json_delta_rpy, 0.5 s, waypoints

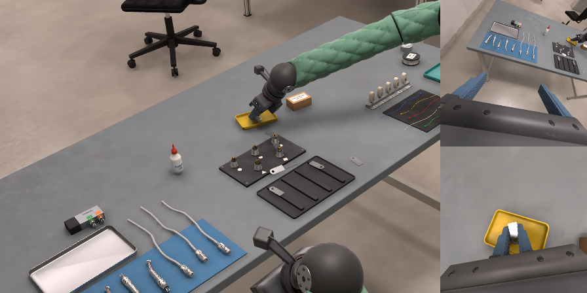R 631 -918 24, 44 -41 -80, -68 -73 0, 17. L 674 53 303, 43 -62 -66, -79 -61 5, 110. Camera 684 773 1077, 3 -82 -57, -99 3 -11

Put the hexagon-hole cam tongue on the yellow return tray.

{"right": {"position": {"x": -0.7, "y": 0.1, "z": -2.8}, "rotation": {"roll": 0.0, "pitch": 0.1, "yaw": 0.0}, "grip": 0.28}, "left": {"position": {"x": -0.2, "y": 0.4, "z": 0.1}, "rotation": {"roll": -0.1, "pitch": -0.1, "yaw": 0.0}}}
